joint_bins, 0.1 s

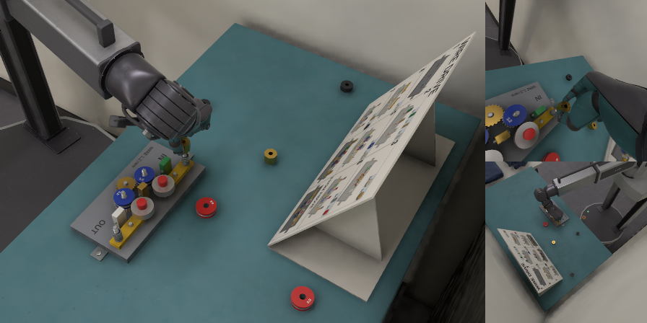R joints 3 85 238 30 -107 -124, 689 42 89, 0 0 -100, -56 83 0, 2, tips 15 32 122, 16 66 123, 7 32 70, -8 28 64, -17 31 57. Torso joints 703. Base. Camera 1230 -417 890, -41 48 -77, 75 66 1

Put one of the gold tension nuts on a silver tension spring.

128 127 129 128 129 128 0 128 128 128 128 128 128 128 128 128 128 128 128 128 128 128 128 128 128 128
